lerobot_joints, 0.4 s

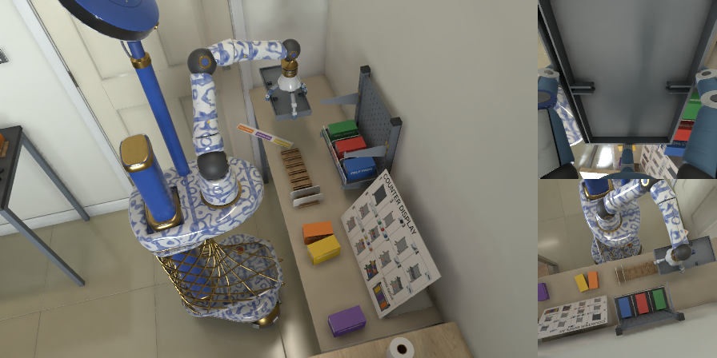R joints -84 38 -74 97 39 78 36, 423 245 1089, -6 1 -100, 82 -56 -5, 142, tips 0 -90 141, 77 46 140, -72 42 142. Torso joints 577. Base. Camera 56 -964 2217, 12 60 -79, 95 -29 -8
{"j1.pos": -83.8, "j2.pos": 37.9, "j3.pos": -74.4, "j4.pos": 97.1, "j5.pos": 38.5, "j6.pos": 78.1, "j7.pos": 36.1, "grip.pos": 100, "thumb_x.pos": 0.0, "thumb_y.pos": -90.3, "thumb_z.pos": 140.6, "index_x.pos": 77.0, "index_y.pos": 46.1, "index_z.pos": 140.1, "middle_x.pos": -72.4, "middle_y.pos": 42.0, "middle_z.pos": 142.4, "t1.pos": 577.3, "forward.pos": 0.0, "left.pos": 0.0, "turn_left.pos": 0.0}

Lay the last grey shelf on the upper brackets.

{"j1.pos": -85.5, "j2.pos": 27.9, "j3.pos": -83.3, "j4.pos": 96.5, "j5.pos": 29.0, "j6.pos": 85.8, "j7.pos": 33.1, "grip.pos": 100, "thumb_x.pos": 3.0, "thumb_y.pos": -50.8, "thumb_z.pos": 149.6, "index_x.pos": 39.4, "index_y.pos": 2.7, "index_z.pos": 147.0, "middle_x.pos": -62.1, "middle_y.pos": 33.1, "middle_z.pos": 146.5, "t1.pos": 577.5, "forward.pos": 0.2, "left.pos": 0.1, "turn_left.pos": 0.0}
